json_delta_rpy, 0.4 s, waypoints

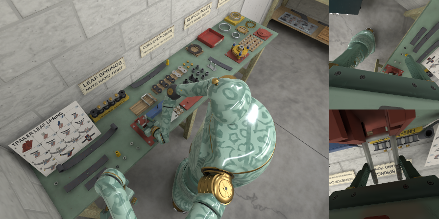R 493 -159 104, 83 -49 -26, 51 86 0, 70. L 381 336 428, 0 -1 -100, 97 -26 0, 110. Base. Camera 189 413 1268, 13 -51 -85, -97 -26 0

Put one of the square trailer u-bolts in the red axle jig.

{"right": {"position": {"x": 0.1, "y": -0.1, "z": -10.2}, "rotation": {"roll": 0.0, "pitch": -0.1, "yaw": 0.1}, "grip": 0.55}, "left": {"position": {"x": -0.3, "y": -0.1, "z": 0.4}}, "base": {"forward": 0.2, "left": 0.1, "turn_left": 0.0}}
